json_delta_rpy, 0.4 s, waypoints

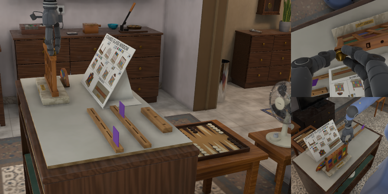R 554 -164 261, 0 -1 -100, 36 93 -1, 13, tips 0 -19 177, 15 13 177, -15 19 178. Base. Camera 349 -1749 610, 36 87 -34, 93 -37 4

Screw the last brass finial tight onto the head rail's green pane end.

{"arm": {"position": {"x": 1.3, "y": 3.1, "z": 0.7}, "rotation": {"roll": 0.2, "pitch": -0.2, "yaw": -41.8}, "grip": 0.10, "thumb": {"thumb_x": 0.0, "thumb_y": -2.0, "thumb_z": 0.2}, "index": {"index_x": 0.0, "index_y": 2.2, "index_z": 0.1}, "middle": {"middle_x": 0.0, "middle_y": 2.2, "middle_z": 0.1}}, "base": {"forward": 0.1, "left": -0.1, "turn_left": 0.0}}
